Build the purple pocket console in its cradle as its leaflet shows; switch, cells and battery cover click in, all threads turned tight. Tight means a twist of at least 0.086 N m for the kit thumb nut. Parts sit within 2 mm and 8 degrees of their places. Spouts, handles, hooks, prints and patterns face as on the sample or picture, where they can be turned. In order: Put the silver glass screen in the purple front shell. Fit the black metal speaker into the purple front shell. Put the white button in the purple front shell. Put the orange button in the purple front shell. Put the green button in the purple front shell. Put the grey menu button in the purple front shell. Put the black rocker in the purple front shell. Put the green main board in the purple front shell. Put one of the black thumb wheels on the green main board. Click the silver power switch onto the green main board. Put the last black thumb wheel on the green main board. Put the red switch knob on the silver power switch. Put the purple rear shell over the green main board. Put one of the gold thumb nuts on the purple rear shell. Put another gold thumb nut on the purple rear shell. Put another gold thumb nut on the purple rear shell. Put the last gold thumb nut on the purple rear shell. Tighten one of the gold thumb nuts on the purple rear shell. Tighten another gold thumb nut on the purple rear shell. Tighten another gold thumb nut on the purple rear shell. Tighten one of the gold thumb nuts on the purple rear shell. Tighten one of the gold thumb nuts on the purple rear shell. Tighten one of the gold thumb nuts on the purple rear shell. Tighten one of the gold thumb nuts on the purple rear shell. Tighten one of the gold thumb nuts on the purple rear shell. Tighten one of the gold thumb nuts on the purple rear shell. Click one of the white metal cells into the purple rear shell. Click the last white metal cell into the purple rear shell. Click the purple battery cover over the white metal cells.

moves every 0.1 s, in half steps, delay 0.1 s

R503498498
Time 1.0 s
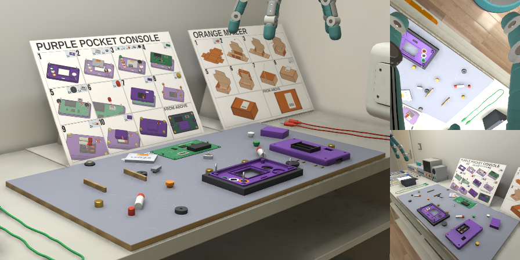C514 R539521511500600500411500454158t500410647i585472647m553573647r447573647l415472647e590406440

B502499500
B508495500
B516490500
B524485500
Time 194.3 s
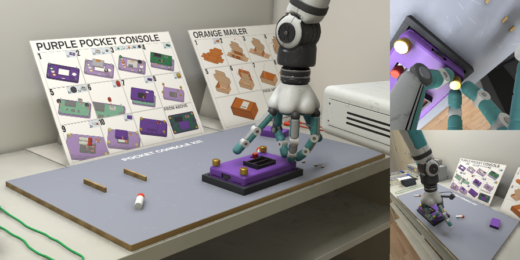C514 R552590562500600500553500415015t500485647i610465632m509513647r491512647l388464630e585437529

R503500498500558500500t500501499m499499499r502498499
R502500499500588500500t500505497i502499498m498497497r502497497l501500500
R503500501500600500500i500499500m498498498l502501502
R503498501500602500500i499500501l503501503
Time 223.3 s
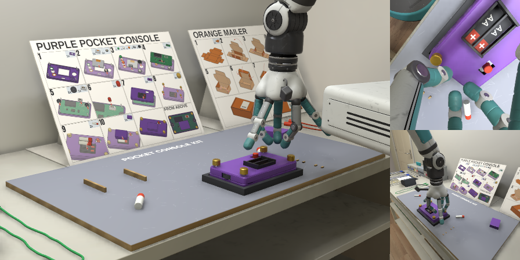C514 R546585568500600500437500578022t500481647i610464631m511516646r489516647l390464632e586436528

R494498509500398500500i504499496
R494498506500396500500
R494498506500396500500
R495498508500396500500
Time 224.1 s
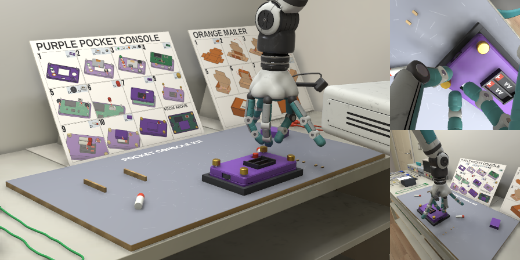C514 R543585572500600500422500438022t500481647i612464630m511516646r489516647l390464632e583438531

R494498509501396502500
R495498508501396502500
R495498508500396500500
R494498506500400500500
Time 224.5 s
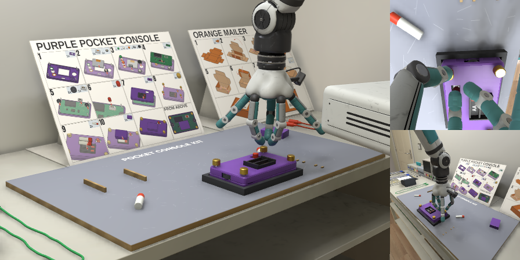C514 R541585573500600500488500401022t500481647i613463629m511516646r489516647l390464632e583439532

R494500506500408500500
R496500505500424500500
R499506503500450500500
R503508501500476500500
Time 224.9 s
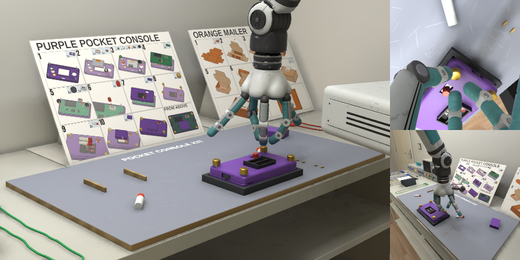C514 R539585575500600500544500410022t500481647i613463629m511516646r489516647l390464632e581440533

R503506501500492500500i499500500
hold
hold
R503506501499500503500i504499497
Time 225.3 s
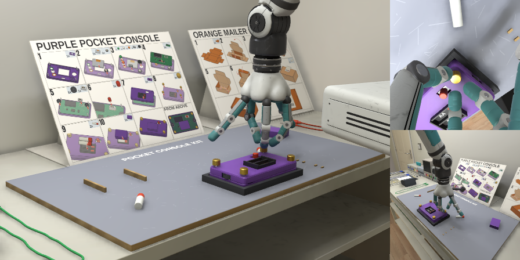C514 R539586575501600500554500416022t500481647i610464632m511516646r489516647l390464632e580440534

R504514500i504499496
R504516500500500500500
R502512499i501500499
R502508499
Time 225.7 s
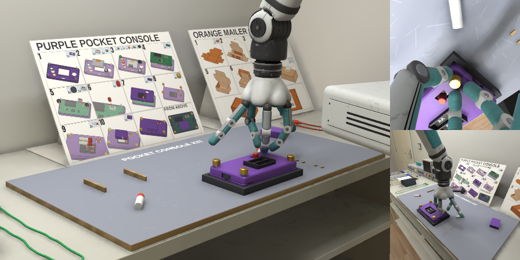C514 R539589575500600500554500416022t500481647i613463629m511516646r489516647l390464632e579441535

hold
hold
hold
R502496499500502500500t500504500m498497500r502497500l497499497
R502498499500504500500t500505500m497496500r503496500
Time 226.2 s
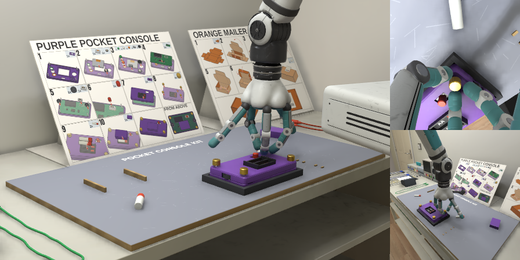C514 R539590575500600500554500416022t500481647i613463629m511516646r489516647l390464632e579442536

R503498501501510502500t500505500r503495500
R503498501501522502500t500505500m497496500r503495500
R502498499500554500500t500506500m497496500r503495500
R502498499500586500500t500502498m499498498r502498498l498499498
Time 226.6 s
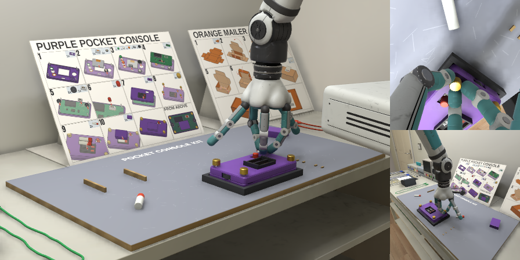C514 R539590575500600500542500409013t500487647i613463629m509512647r491512648l389464631e579442536

R502498499500600500500t500503497i496501504m497497497r502497497l501500500
R503500498500602500500i494502505l502501502
R502498499500602500500i494502505m497498498l502501502
R503498501500602500500l501500501
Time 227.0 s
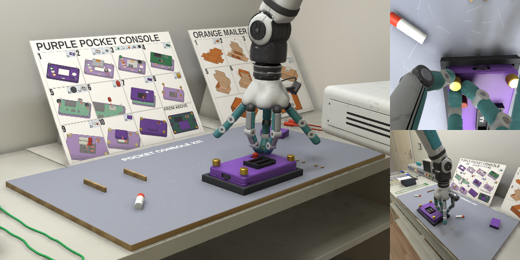C514 R539590575500600500470500405012t500486647i609465633m509512647r492511647l392465634e579442536

R503498501500602500500i495502504r501498499
R502498499500604500500
R502496499500604500500
R502498499500602500500
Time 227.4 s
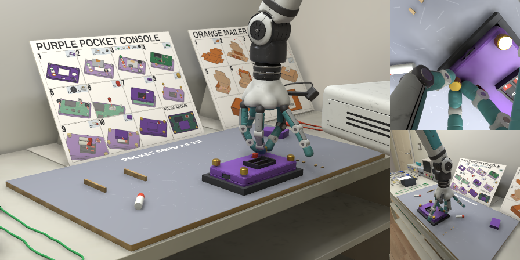C514 R539590575500600500412500453012t500486647i604467637m509512647r492511647l393465634e579442536

R502498499500602500500
R502498499501602502500
R503496501501602502500
R504496500498602501500
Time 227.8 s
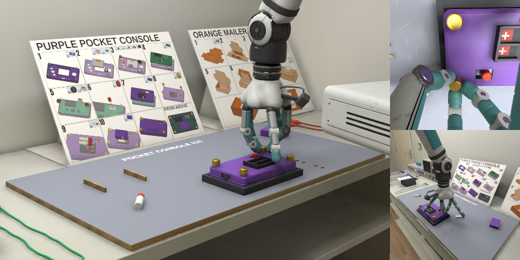C514 R539590575500600500402500518012t500487647i603467638m509512646r492511647l393465634e579442536

R503498498498604501500
R502498499500604500500
R502498499500602500500
R502498499500602500500
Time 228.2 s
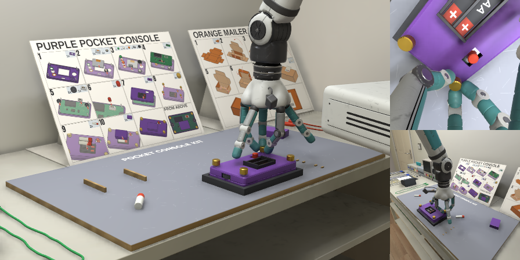C514 R539590575500600500450500587012t500487647i603467638m509512647r492512647l393465634e579442536

R503498501500602500500
R503496501500602500500
R504496500500604500500
R502498499500604500500
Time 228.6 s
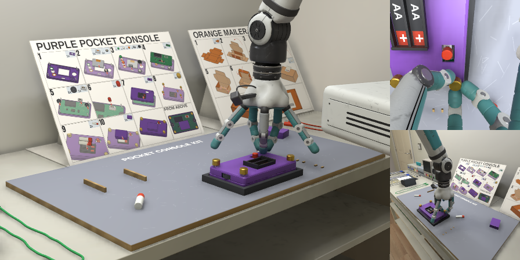C514 R539590575500600500524500597012t500487647i603467638m509512647r492511647l393465634e579442536

R502498499501602502500
R502496499501602502500
R503496498500602500500
R503498498500602500500
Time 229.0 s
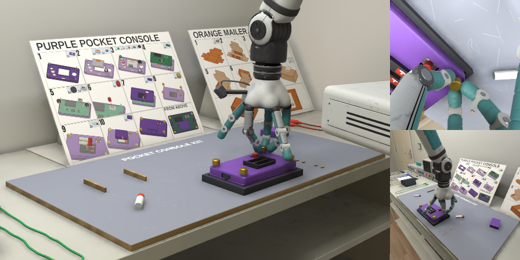C514 R539590575500600500585500553012t500487647i603467638m509512647r492512647l393465634e579442536

R503498501500604500500
R502498499500604500500
R502498499500602500500
R502498499500592500500
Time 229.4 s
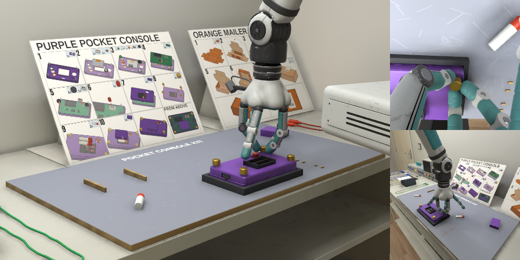C514 R539590575500600500598500478012t500487647i603467638m509512647r492512647l393465634e579442536

R503496501500556500500
hold
R502496499501502502500
hold
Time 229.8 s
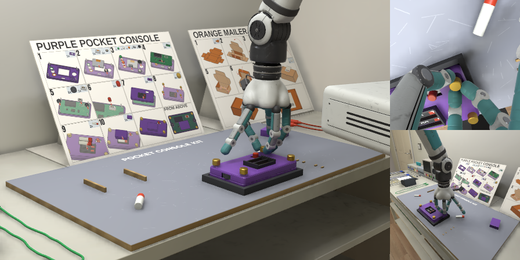C514 R539590575500600500585500447012t500487647i603467638m509512647r492512647l393465634e579442536

R503498498500500500500
hold
hold
R502498499500498500500t500502499i499500500m498499499
R503498501500496500500t500501500m499499500r500499500
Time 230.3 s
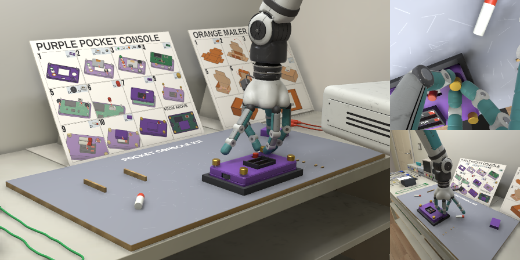C514 R539590575500600500585500447012t500487647i603467638m509512647r492512647l393465634e579442536

R503496501500490500500t500499500i501500500m500501500r500501500
R502496499500478500500i501500500r500501500
R502498499501446502500t500499500m501501500r500501500
R502498499501414502500t500499500m501501500r499501500
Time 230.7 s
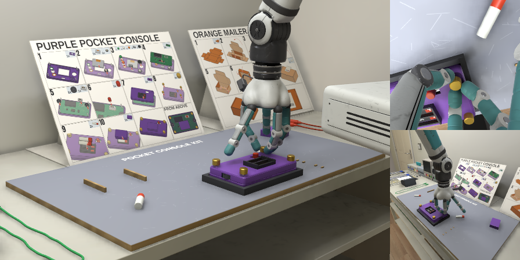C514 R539590575500600500591500459014t500485647i603467638m509513647r491512647l393465634e579442536

R503498501500400500500t500497500m502502500r498503500
R503498501500398500500t500496500r498503500
R503500498500398500500i502499498l499500499
R503498498500398500500i506498495r499501500l497499497
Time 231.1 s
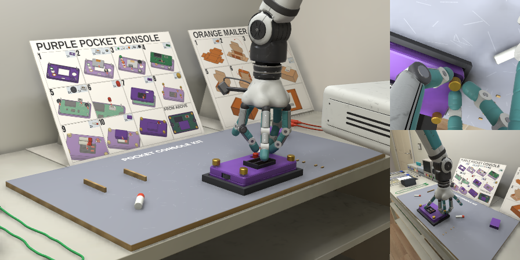C514 R539590575500600500595500531020t500482647i602467638m511515647r489515647l393465634e579442536

R502498499500398500500i508497493l496499496
R503498501500398500500i507497494l496499497
R503498501500396500500i505498496
R502498499500396500500i503499497l496499497
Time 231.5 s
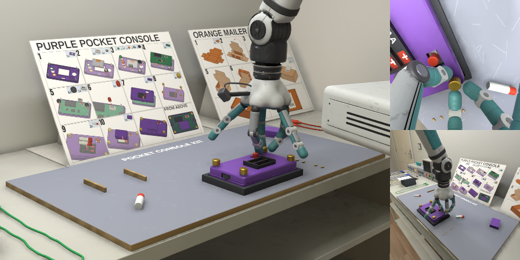C514 R539590575500600500547500589022t500481647i610464632m511515647r489515647l392465633e579442536

R502498499500398500500l496499496
R502498499500398500500
R503498501500398500500i504499496
R503498501500398500500i504499496l496499496
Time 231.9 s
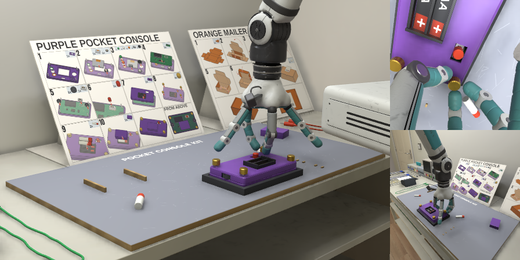C514 R539590575500600500471500596022t500481647i609465633m511515647r489515647l390464632e579442536

R503498498500398500500l497499497
R503498498500398500500i504499496
R502498499500398500500i504499496
R502498499500396500500l497499497
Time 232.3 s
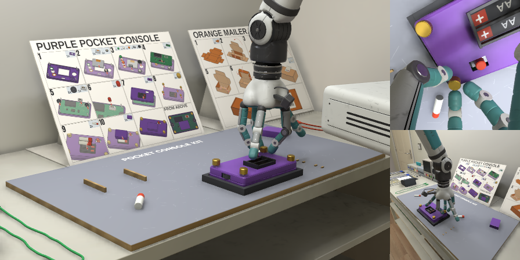C514 R539590575500600500413500549022t500481647i610465632m511515647r489515647l389464631e579442536

R502500499500396500500
R502498499500398500500
R503498501500398500500
R503498501500398500500
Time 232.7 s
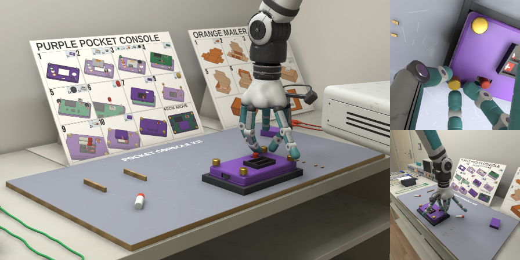C514 R539590575500600500403500474022t500481647i610465632m511515647r489515647l389464631e579442536

R502498499500398500500
R502498499500398500500
R503498498501396502500
R504498500501396502500
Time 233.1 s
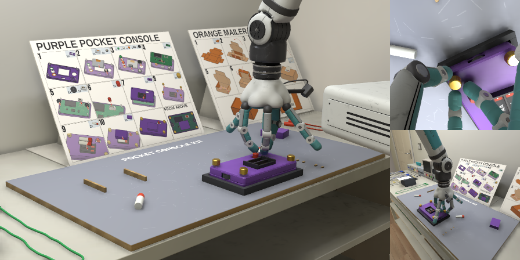C514 R539590575500600500448500414022t500481647i610465632m511515647r489515647l389464631e579442536

R503498501500398500500
R502498499500398500500
R502498499500398500500
R503498498500408500500
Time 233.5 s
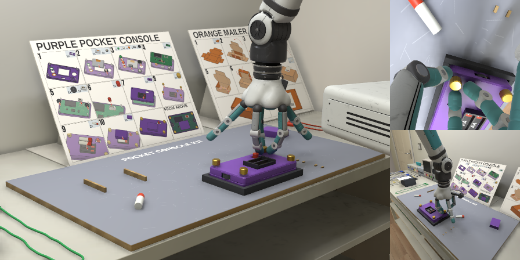C514 R539590575500600500523500403022t500481647i610465632m511515647r489515647l389464631e579442536

R503498498500444500500
hold
R503498501
hold
